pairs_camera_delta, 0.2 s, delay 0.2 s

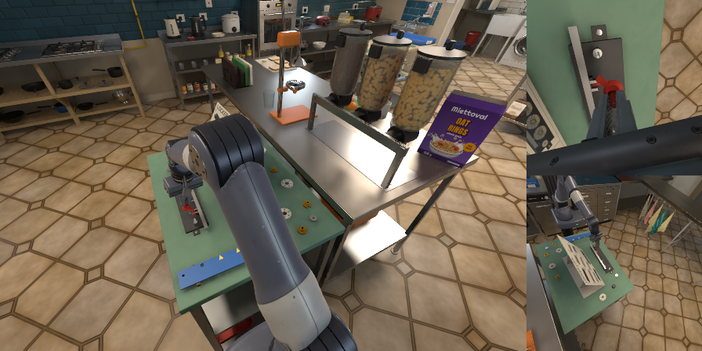R -272 90 788, -18 71 68, -78 32 -54, 9. Base. Camera 693, 0 -74 -67

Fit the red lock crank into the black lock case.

position x=+2 y=-14 z=+19 rotation rx=+3.0 ry=-15.8 rz=-13.3 grip=-8 | base forward=+0 left=+0 turn_left=+0.0
